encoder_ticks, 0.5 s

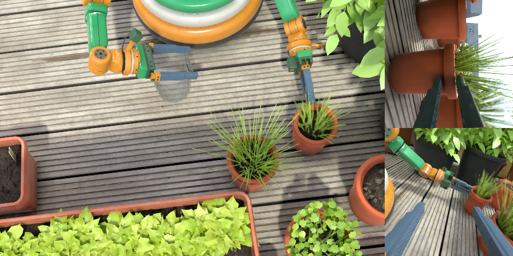R joints 27 25 -11 74 97 -92 84, 373 -54 247, -4 94 -35, 97 12 22, 80. L joints 2 2 22 52 141 -36 123, 468 261 117, 100 1 -10, 10 1 100, 24. Torso joints 131. Camera 1012 -49 1400, -37 -1 -93, 11 99 -6
2350,2327,1923,2893,3150,1001,3005,80,2075,2072,2299,2644,3654,1641,3442,24,131

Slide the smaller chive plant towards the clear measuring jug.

2350,2327,1923,2893,3150,1001,3004,80,2097,2073,2303,2613,3655,1636,3431,18,131
